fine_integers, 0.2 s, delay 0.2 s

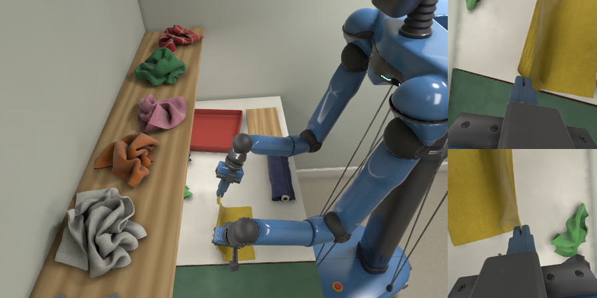R 596 34 876, 43 30 -85, 89 0 45, 2. L 598 246 876, 42 -38 -82, -89 0 -45, 2. Base. Camera 497 844 1855, 6 -73 -68, -100 -1 -8
59639,3385,87587,19830,21364,8064,179,59819,24567,87587,-19867,21772,-9089,176,0,0,0

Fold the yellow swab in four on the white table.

64305,3460,84474,20498,21688,7180,24,64482,24518,84521,-20601,22125,-8182,33,-3,12,4
